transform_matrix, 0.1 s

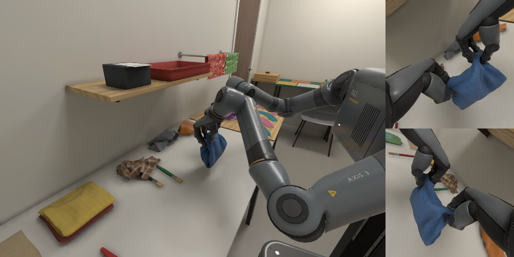R 575 -117 964, -10 9 -99, 90 44 -5, 5, tips 19 37 123, 25 59 126, 6 58 126, -13 50 122. L 574 -7 965, -10 -10 -99, -97 25 7, 4, tips 16 -30 124, 24 -51 125, 6 -51 126, -13 -48 121. Base. Camera 416 603 1317, 31 -85 -43, -94 -35 2
right matrix: -0.433 0.896 -0.099 0.575 0.893 0.441 0.092 -0.117 0.126 -0.048 -0.991 0.964; gripper: 0.005; thumb: 0.019 0.037 0.123; index: 0.025 0.059 0.126; middle: 0.006 0.058 0.126; ring: -0.013 0.050 0.122
left matrix: -0.238 -0.966 -0.098 0.574 -0.964 0.247 -0.096 -0.007 0.117 0.072 -0.991 0.965; gripper: 0.004; thumb: 0.016 -0.030 0.124; index: 0.024 -0.051 0.125; middle: 0.006 -0.051 0.126; ring: -0.013 -0.048 0.121
base: 0.000 0.000 0.000

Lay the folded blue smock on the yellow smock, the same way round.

right matrix: -0.433 0.896 -0.098 0.574 0.892 0.442 0.091 -0.117 0.125 -0.048 -0.991 0.964; gripper: 0.000; thumb: 0.019 0.055 0.117; index: 0.024 0.044 0.120; middle: 0.006 0.050 0.122; ring: -0.013 0.050 0.121
left matrix: -0.231 -0.969 -0.091 0.574 -0.966 0.240 -0.100 -0.006 0.119 0.065 -0.991 0.965; gripper: 0.000; thumb: 0.019 -0.055 0.116; index: 0.023 -0.036 0.119; middle: 0.006 -0.043 0.121
base: 0.000 0.000 0.113
